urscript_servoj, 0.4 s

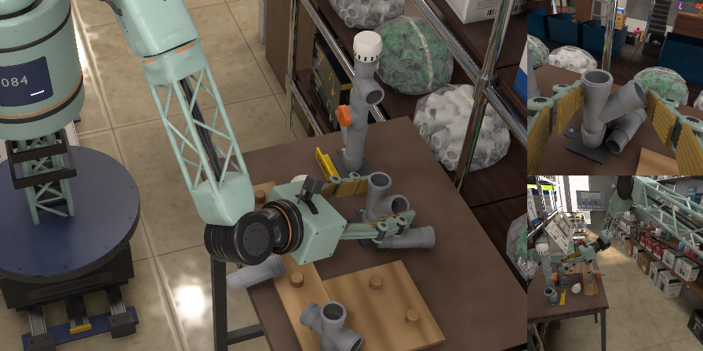R joints -18 64 81 79 73 -143, 808 579 117, -27 90 -34, 96 28 0, 94. Torso joints 144. Camera 1746 9 1309, -65 23 -72, 32 95 2
servoj([-0.3061, 1.1235, 1.4115, 1.3811, 1.2763, -2.5033])
rq_move(119)
set_torso([0.144])

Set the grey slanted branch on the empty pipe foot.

servoj([-0.3064, 1.1357, 1.4080, 1.3832, 1.2742, -2.5120])
rq_move(133)
